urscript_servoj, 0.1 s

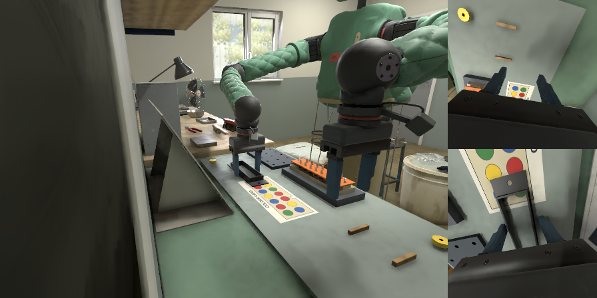R joints 77 10 -95 73 -101 79 -14, 850 129 887, 0 0 -100, 98 -20 0, 68. L joints 84 53 -94 76 -91 80 101, 902 501 991, 0 -1 -100, 98 -21 0, 64. Torso joints 783. Base. Camera 1299 707 1193, -50 -81 -30, -84 54 -3
servoj([1.3410, 0.1740, -1.6631, 1.2713, -1.7600, 1.3758, -0.2408]) # right
rq_move(99) # right
servoj([1.4722, 0.9316, -1.6490, 1.3273, -1.5935, 1.3927, 1.7611]) # left
rq_move(106) # left
set_torso([0.783])
set_base([0.000, 0.000, 0.0000])

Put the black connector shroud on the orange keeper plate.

rq_move(191) # right
set_base([0.000, 0.000, 0.0001])
